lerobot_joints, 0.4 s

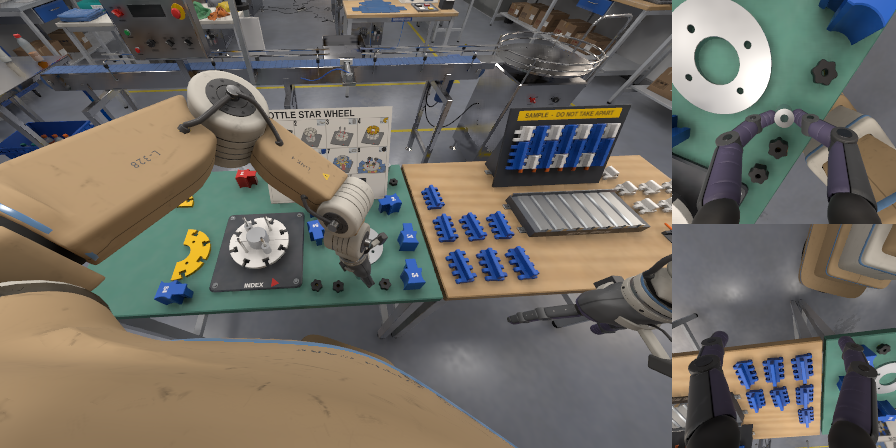R joints 111 58 -116 129 -76 2 59, 294 -348 171, 0 0 -100, -18 98 0, 126, tips 0 -74 146, 0 74 147. L joints 89 -2 -121 98 -53 -16 -121, 338 31 51, 17 -14 -98, -63 -78 0, 15, tips 0 16 145, 0 -15 146. Torso joints 581. Base. Head 17 54. Camera 87 18 621, 55 17 -81, 30 -96 0
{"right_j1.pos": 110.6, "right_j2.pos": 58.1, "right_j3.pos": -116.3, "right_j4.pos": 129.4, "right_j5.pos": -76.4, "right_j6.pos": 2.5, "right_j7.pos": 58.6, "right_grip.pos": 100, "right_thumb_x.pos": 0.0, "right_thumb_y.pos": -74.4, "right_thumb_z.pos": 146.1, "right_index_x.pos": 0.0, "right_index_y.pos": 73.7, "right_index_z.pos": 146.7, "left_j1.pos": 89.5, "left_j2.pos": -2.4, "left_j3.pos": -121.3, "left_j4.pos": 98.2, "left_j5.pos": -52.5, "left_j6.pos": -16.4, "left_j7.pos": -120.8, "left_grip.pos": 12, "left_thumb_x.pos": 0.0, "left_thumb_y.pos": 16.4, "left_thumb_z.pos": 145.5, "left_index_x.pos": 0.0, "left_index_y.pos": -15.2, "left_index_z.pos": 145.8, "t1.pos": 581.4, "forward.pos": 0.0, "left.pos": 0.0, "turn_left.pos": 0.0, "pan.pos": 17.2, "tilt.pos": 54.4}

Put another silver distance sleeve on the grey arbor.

{"right_j1.pos": 110.6, "right_j2.pos": 58.1, "right_j3.pos": -116.3, "right_j4.pos": 129.4, "right_j5.pos": -76.4, "right_j6.pos": 2.5, "right_j7.pos": 58.6, "right_grip.pos": 100, "right_thumb_x.pos": 0.0, "right_thumb_y.pos": -74.4, "right_thumb_z.pos": 146.1, "right_index_x.pos": 0.0, "right_index_y.pos": 73.6, "right_index_z.pos": 146.8, "left_j1.pos": 97.1, "left_j2.pos": 13.8, "left_j3.pos": -121.0, "left_j4.pos": 118.2, "left_j5.pos": -56.0, "left_j6.pos": -19.3, "left_j7.pos": -113.9, "left_grip.pos": 0, "left_thumb_x.pos": 0.0, "left_thumb_y.pos": 4.2, "left_thumb_z.pos": 140.7, "left_index_x.pos": 0.0, "left_index_y.pos": 2.2, "left_index_z.pos": 138.2, "t1.pos": 581.4, "forward.pos": 0.1, "left.pos": -0.2, "turn_left.pos": 0.0, "pan.pos": 17.2, "tilt.pos": 54.4}
